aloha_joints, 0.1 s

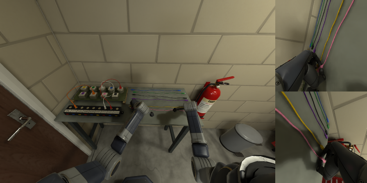R joints 43 28 -31 77 -18 -63 -1, 537 -490 -1, -13 -52 -84, 96 -29 3, 1, tips 18 34 105, 19 57 107, 6 43 70, -10 40 62, -21 40 56. L joints -34 39 -2 57 -40 -67 15, 608 -7 -1, 19 50 -85, -95 30 -4, 1, tips 18 -34 105, 19 -57 107, 7 -43 70, -10 -40 62, -21 -40 56. Torso joints 606. Base. Camera 117 -9 626, 75 -6 -66, -8 -100 0
[-0.597, 0.680, -0.043, 0.986, -0.691, -1.169, 0.269, 0.01, 0.018, -0.034, 0.105, 0.019, -0.057, 0.107, 0.007, -0.043, 0.070, -0.010, -0.040, 0.062, -0.021, -0.040, 0.056, 0.757, 0.487, -0.546, 1.345, -0.310, -1.101, -0.026, 0.01, 0.018, 0.034, 0.105, 0.019, 0.057, 0.107, 0.006, 0.043, 0.070, -0.010, 0.040, 0.062, -0.021, 0.040, 0.056, 0.606, 0.000, 0.000, 0.000]

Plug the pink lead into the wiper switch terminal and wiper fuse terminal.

[-0.631, 0.726, -0.124, 0.837, -0.869, -1.220, 0.354, 0.00, 0.018, -0.037, 0.104, 0.019, -0.054, 0.106, 0.007, -0.043, 0.067, -0.010, -0.040, 0.059, -0.020, -0.041, 0.055, 0.704, 0.478, -0.607, 1.288, -0.561, -1.107, 0.070, 0.00, 0.018, 0.037, 0.104, 0.019, 0.055, 0.106, 0.006, 0.043, 0.067, -0.010, 0.040, 0.061, -0.021, 0.040, 0.054, 0.606, 0.000, 0.000, 0.000]
